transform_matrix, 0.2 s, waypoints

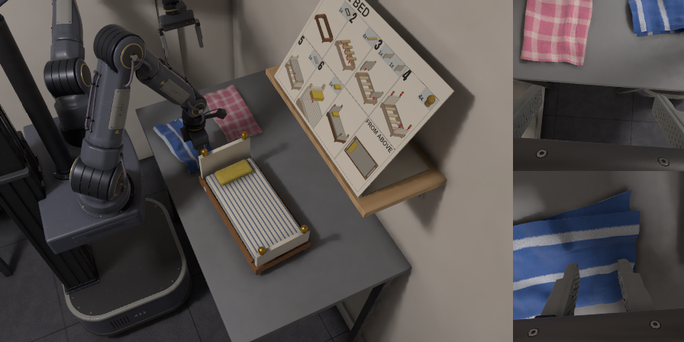R 368 -60 806, 0 0 -100, 2 -100 0, 38. L 452 282 935, 0 -47 -88, -100 -1 0, 110. Base. Camera 138 -1022 2019, 25 54 -81, 91 -40 1
right matrix: 1.000 0.016 -0.002 0.368 0.016 -1.000 0.001 -0.060 -0.002 -0.001 -1.000 0.806; gripper: 0.038
left matrix: 0.005 -1.000 0.003 0.452 -0.883 -0.006 -0.468 0.282 0.468 0.000 -0.884 0.935; gripper: 0.110
base: 0.000 0.000 0.000

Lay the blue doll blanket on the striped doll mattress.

right matrix: 1.000 0.008 -0.002 0.367 0.008 -1.000 0.012 -0.038 -0.002 -0.012 -1.000 0.826
left matrix: 0.005 -1.000 0.003 0.452 -0.883 -0.006 -0.468 0.282 0.468 0.000 -0.883 0.935
